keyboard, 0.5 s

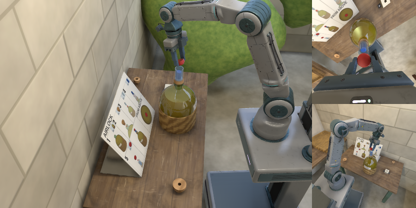R 88 858 1151, 20 97 -16, 62 0 79, 40. Base. Camera 1952, -1 70 72, 100 2 0

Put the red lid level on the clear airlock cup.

> f1 s1 i12 j15 x6
